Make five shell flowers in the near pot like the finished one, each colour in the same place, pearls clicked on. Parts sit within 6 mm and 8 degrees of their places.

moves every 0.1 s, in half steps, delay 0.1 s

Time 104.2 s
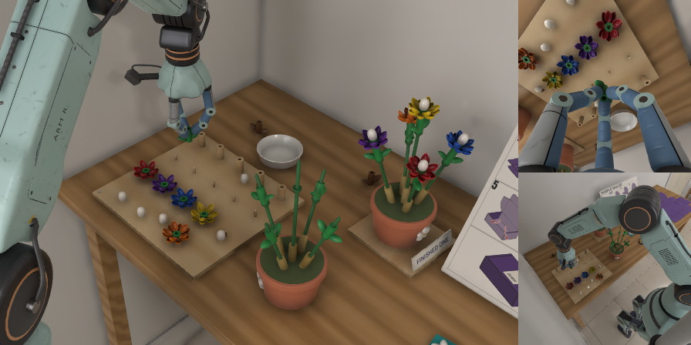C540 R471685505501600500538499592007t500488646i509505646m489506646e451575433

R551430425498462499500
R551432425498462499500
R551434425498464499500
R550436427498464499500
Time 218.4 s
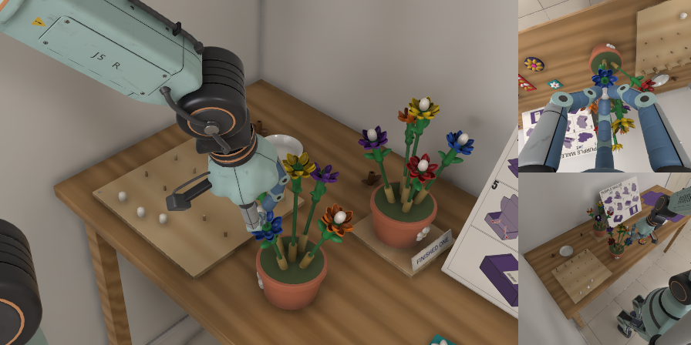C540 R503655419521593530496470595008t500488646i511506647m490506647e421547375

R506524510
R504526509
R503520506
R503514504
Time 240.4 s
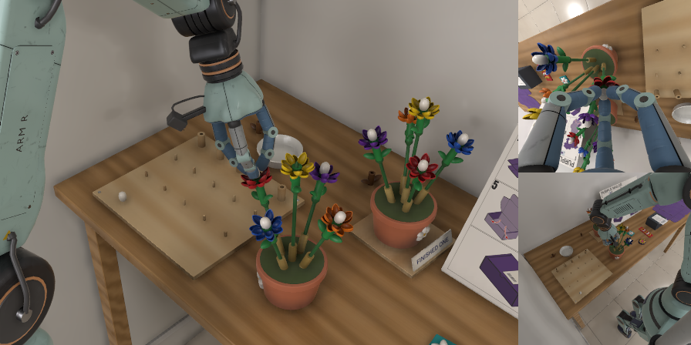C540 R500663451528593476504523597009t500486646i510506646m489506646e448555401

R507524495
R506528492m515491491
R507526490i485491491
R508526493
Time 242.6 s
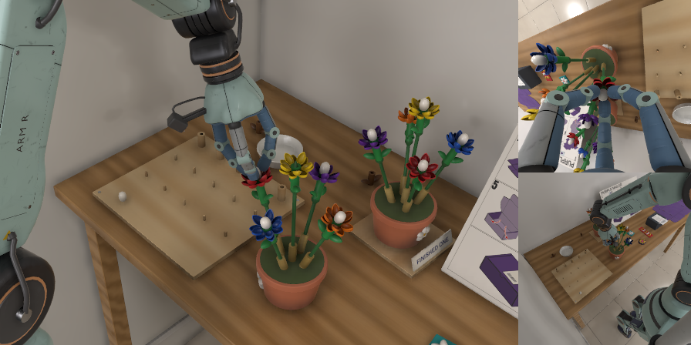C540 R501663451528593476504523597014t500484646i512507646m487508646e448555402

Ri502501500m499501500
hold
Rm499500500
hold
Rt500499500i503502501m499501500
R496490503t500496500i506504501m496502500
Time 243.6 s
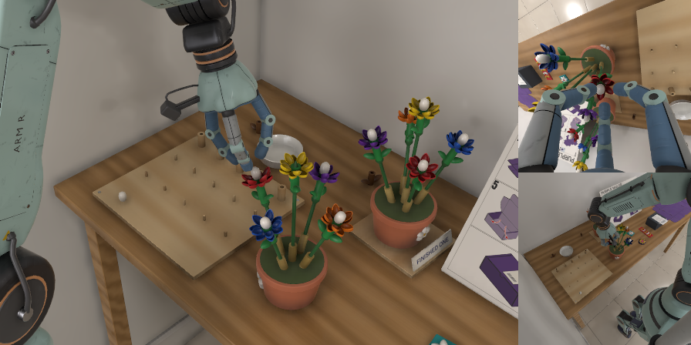C540 R497659454528593477503522597027t500479647i519511647m482510647e447554400

R422532550506492510500
R417546551507490513500i499500500
R417554551508488515500
R419558550510488516500
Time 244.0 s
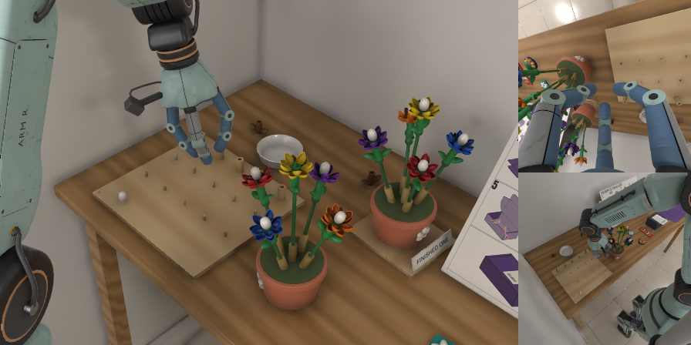C540 R480666464522596483495519598027t500479647i519511647m482511647e445556405

R420560549510490515500
R420564549510490515500
R422564550510488515500
R425564549510488515500
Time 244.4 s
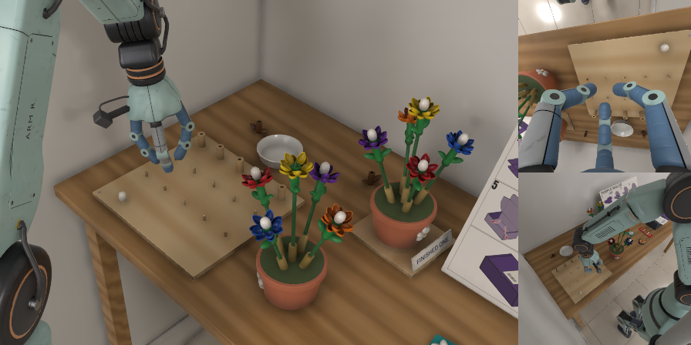C540 R460682477512599492484510598026t500479647i519511647m482511647e443561417

R426566547508490515500
R426570547508490515500
R429574544509490514500
R446568535509492509500
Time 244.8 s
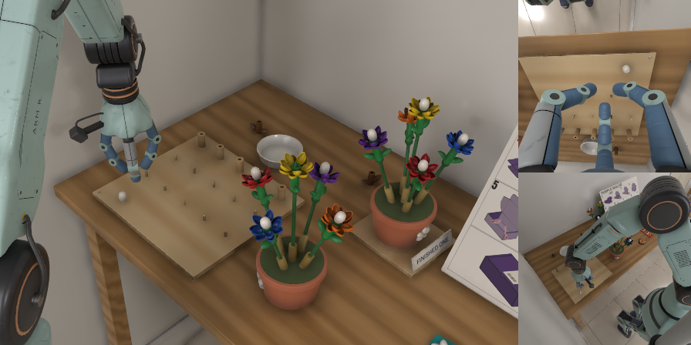C540 R444697487503600497477503597026t500479647i518511647m482511647e441569429

R466558523506494505500
R483540511
R495516504501500503500
hold
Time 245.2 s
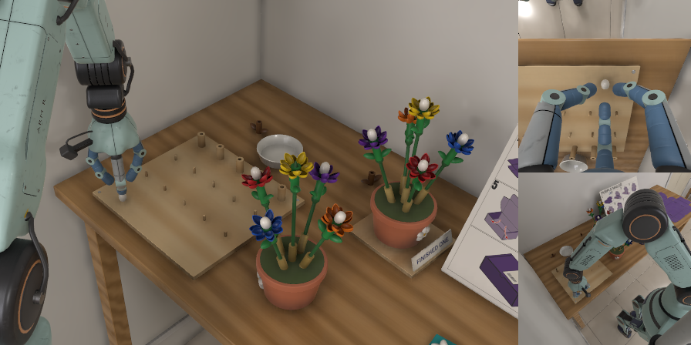C540 R439705490500600500474500597026t500479647i518511647m482511647e440574435

hold
R500502500
R500518500
R500534500t500506500i496497500m505497500
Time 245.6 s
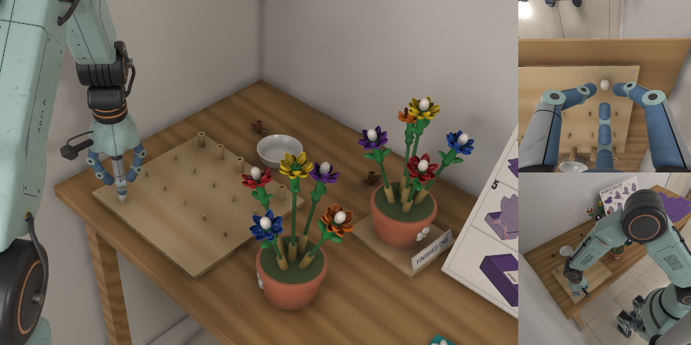C540 R439707490500600500474500597026t500479647i518511647m482511647e440575436

R499534502
R499524502t500506500i495497500m505497500
R500514500t500506500i495497500m505497500
Rt500506500i495497500m505497500
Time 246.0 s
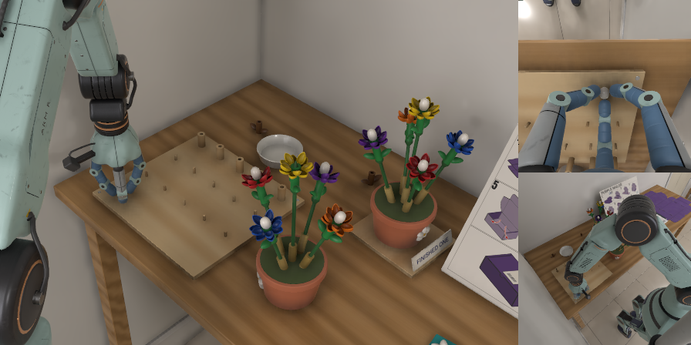C540 R439712490500600500474500597015t500485647i514508647m487508647e440578439

R500500500t500506500i495497500m505497500
Rt500503498i497498498m503498498
Rt500505496i493496495m507495495
Rt500506496i492495495m508495495
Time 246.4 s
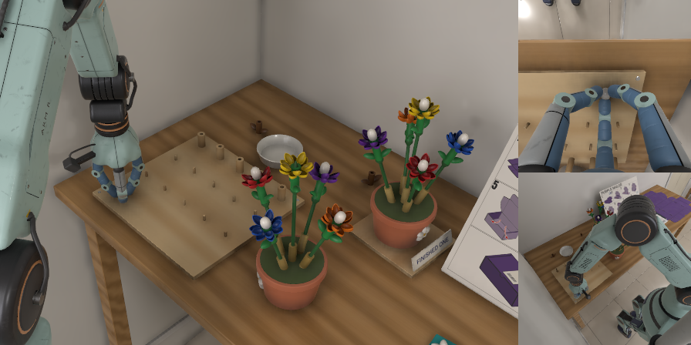C540 R439712490500600500474500597010t500488647i512507647m489507648e440578439

Ri493496496
hold
R501496498
R506480497
R514460491
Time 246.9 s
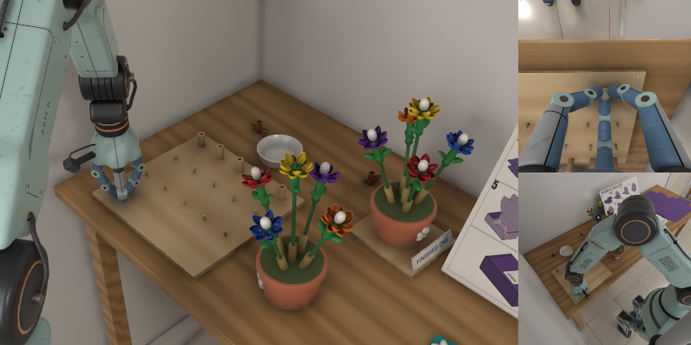C540 R439712490500600500474500597009t500488647i512506647m489506647e440578439

R531440480
R547430466500500500500
R557428460
R563430458
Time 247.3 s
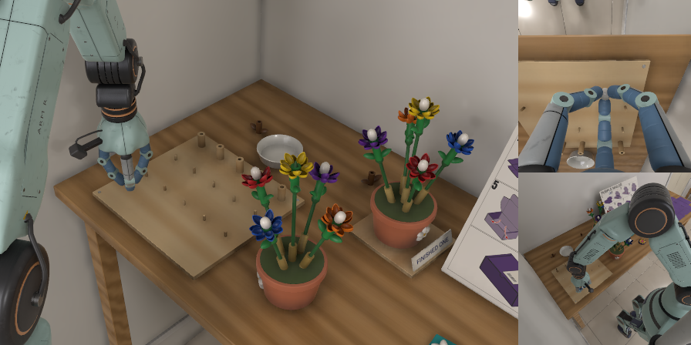C540 R447698485500600500474500597009t500488647i512506647m489506647e443567426

R565432457
R565434457
R565436457
R566436456
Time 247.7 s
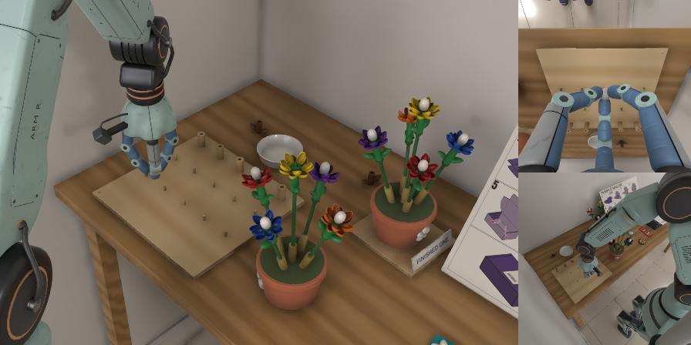C540 R459685476499600501474499597009t500488647i512506647m489506647e446560415

R566436456
R569436455
R569436455
R568436457
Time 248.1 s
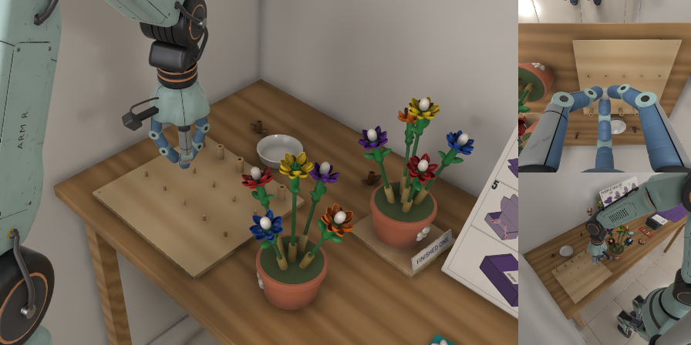C540 R474671467499600501474499597009t500488647i512506647m489506647e446555402

R568438457
R569438455
R569440455
R569440455
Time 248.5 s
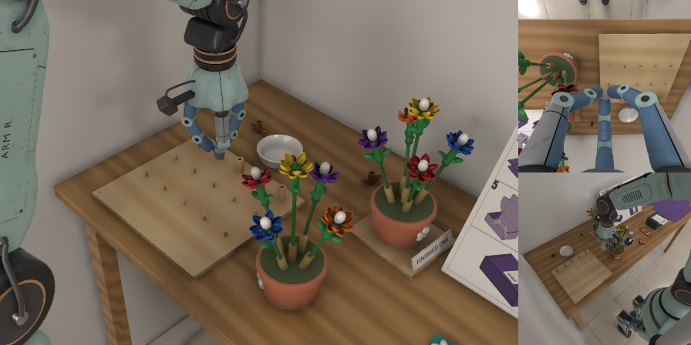C540 R489657457499600501474499597009t500488647i512506647m489506647e445552393

R572440454
R571442456
R572448454
R569456455
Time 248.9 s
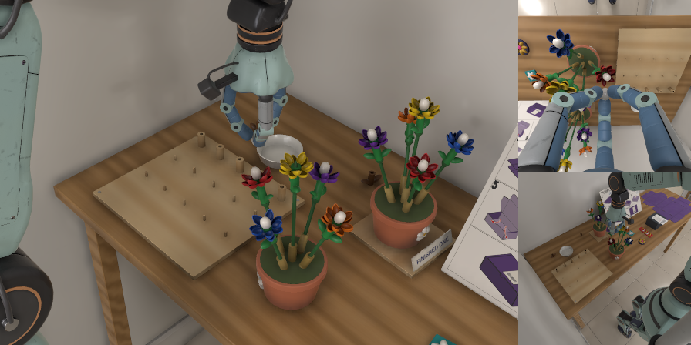C540 R504644447499600501474499597009t500488647i512506647m489506647e445551389

R555476463
R538494475
R518502487
hold
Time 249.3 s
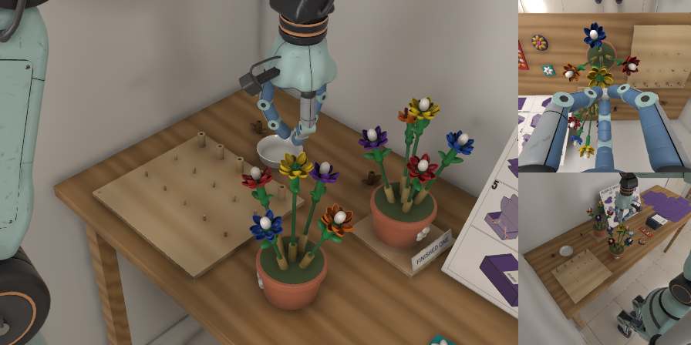C540 R516638439499600501474499597009t500488647i512506647m489506647e447551389

hold
hold
R497516496502500496500
R494528490505500496500
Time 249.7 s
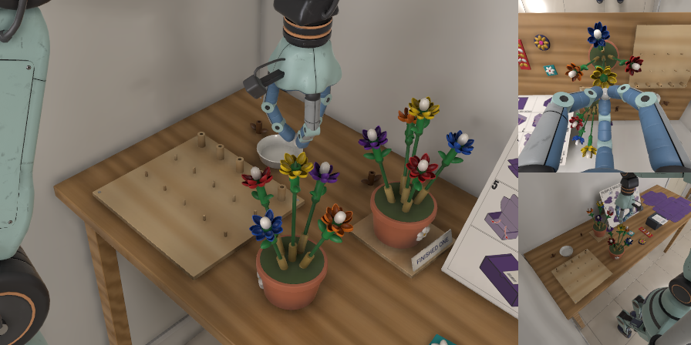C540 R517638438500600500474500597009t500488647i512506647m489506647e447551389

R494528490
R497520496
R502516501
R502514501
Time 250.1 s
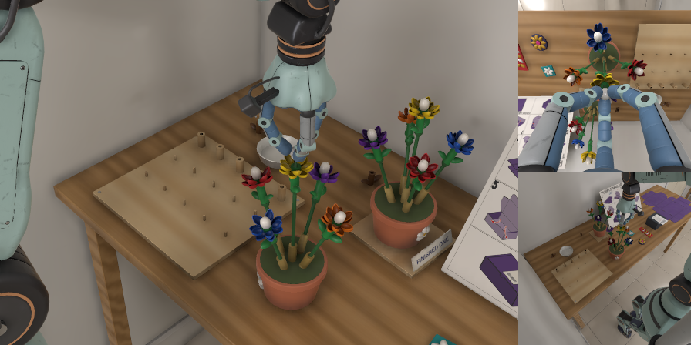C540 R516644437501600502474498597009t500488647i512506647m489506647e447551388

R500512500
R500512500
R500508500
hold
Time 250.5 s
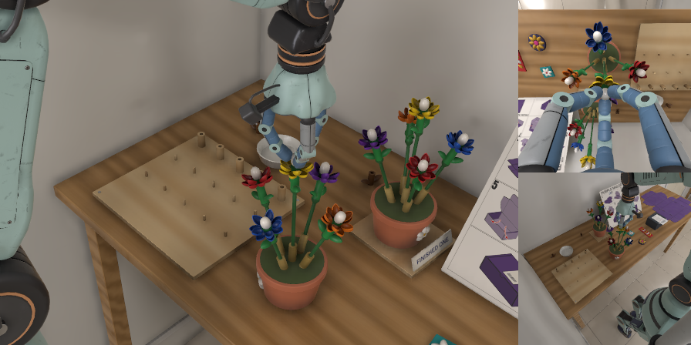C540 R516646437501600502474498597009t500488647i512506647m489506647e448551389

hold
R500510500t500507497i492495496m510495495
R500520500t500511495i486492492m515492491
R500528500t500513493i484491490m517491489
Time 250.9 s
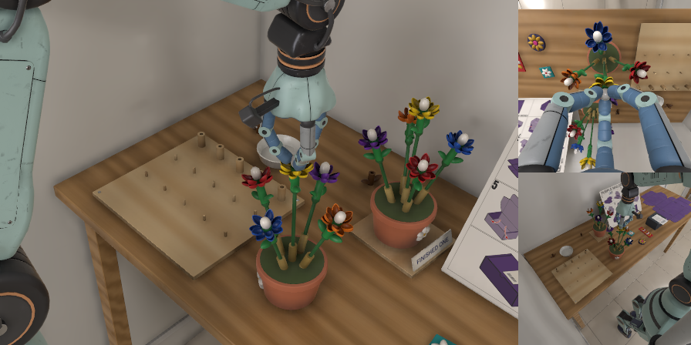C540 R516647437501600502474498597008t500489646i511506646m490506646e448551389

R500534500m516490490
R500532500
hold
hold
R502528501
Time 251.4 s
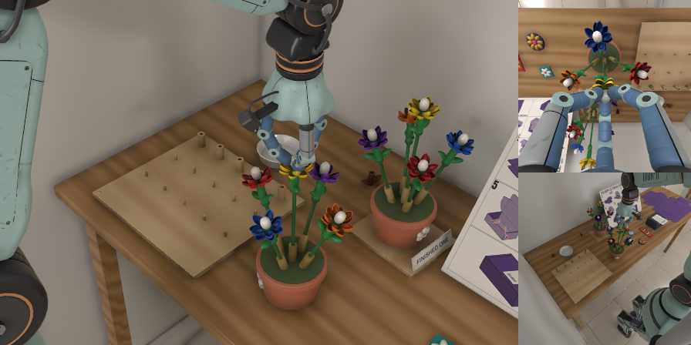C540 R516648437502600503474498597007t500490645i511507645m490507645e448551389

R502514501
R500500500
R500490500
R500484500i484491491
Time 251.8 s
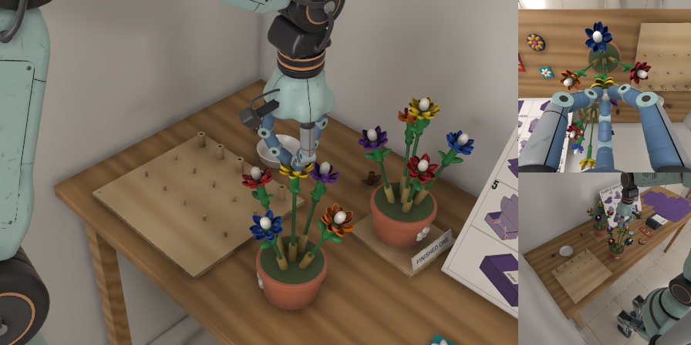C540 R516647437501600502474498597008t500489646i511506646m490506646e448551389

R498486499
Rm516491490
hold
hold
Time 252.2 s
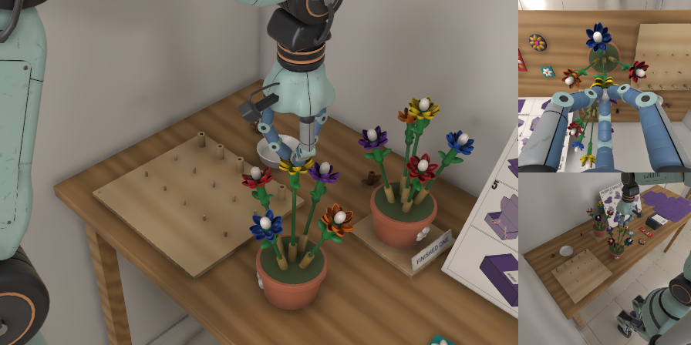C540 R516645437501600502474498597008t500489646i511506646m490506646e447551388

R503508504
R505514507t500510495i487493493m512493493
R503512506t500503499i496498498m504497498
Rt500499500i501500500m499500500
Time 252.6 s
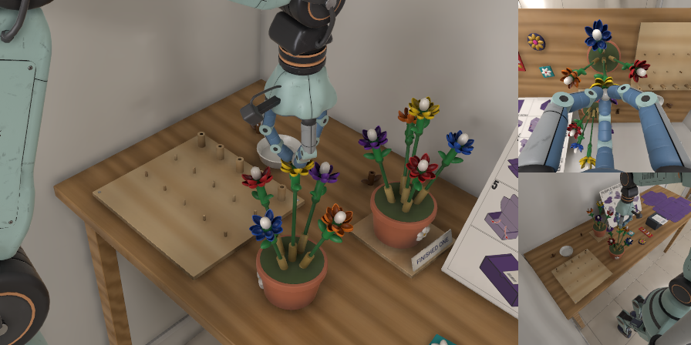C540 R516647437501600502474498597008t500489646i511506646m490506646e448552389

Rt500497500i503502500m497502500
Rt500497500i503502500
hold
Rt500498500i502501500m498501500
Rt500498500
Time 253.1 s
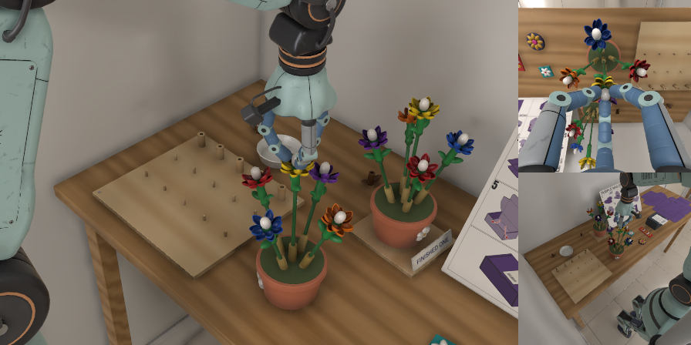C540 R516647438501600502474498597013t500486646i514508646m488508646e448552389

R500498500t500498500
R500484500t500498500m498501500
R497466501t500492501i506503501m493504501
R482444513t500486501i511507501m488507501
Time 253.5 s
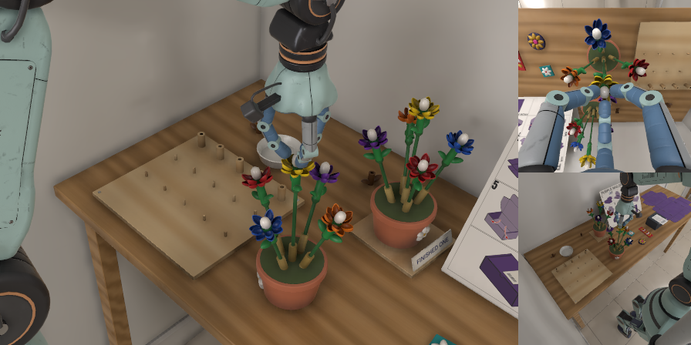C540 R516645438501600502474498597017t500484646i515509646m486509646e448552389

R463432528
R445440545t500493500m493504500
R432456557
R425474562t500499500
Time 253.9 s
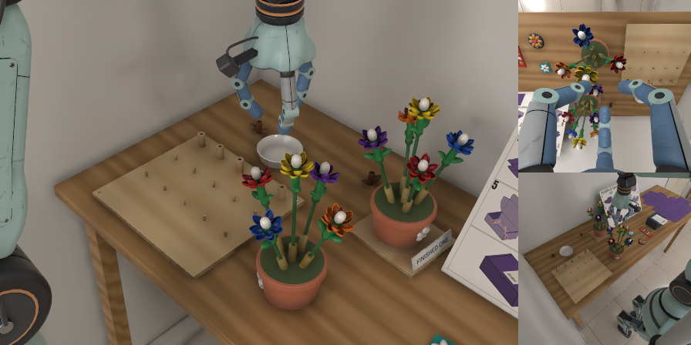C540 R507632445502600502474499597043t500471647i525515647m475515647e443550386

R428490559i501500500
R451512542
R474528525
R490522511
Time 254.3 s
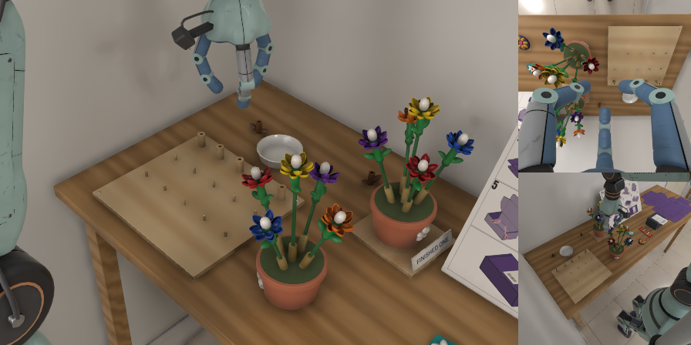C540 R494632456502600502474499597044t500470647i526515647m474515647e441550387

R498508504
hold
hold
hold
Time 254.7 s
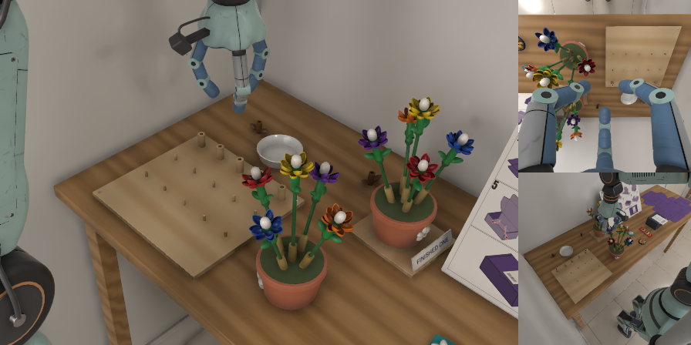C540 R493633457502600502474498597044t500470647i526515647m474515647e441550387

hold
hold
hold
hold
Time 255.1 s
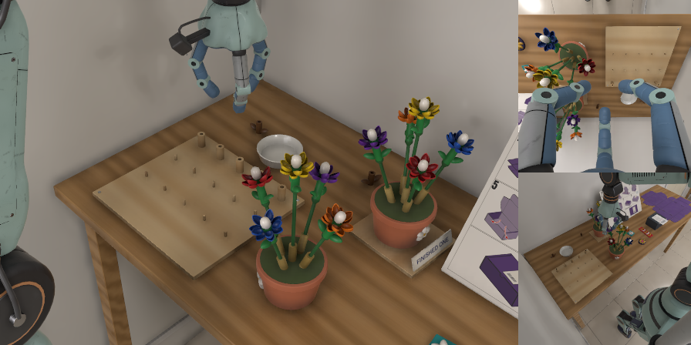C540 R493633457501600502474498597044t500470647i526515647m474515647e441550387

hold
hold
hold
hold
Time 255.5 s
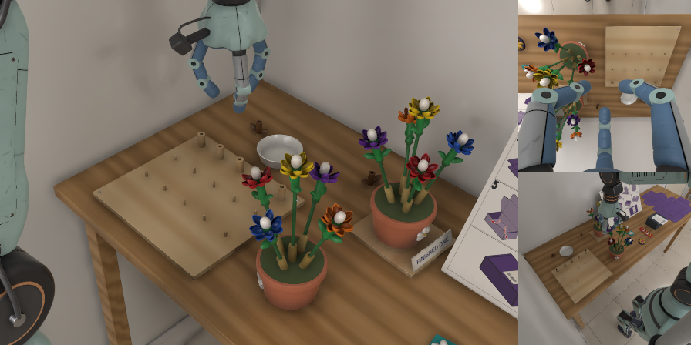C540 R493633457501600502474498597044t500470647i526515647m474515647e441550387

done
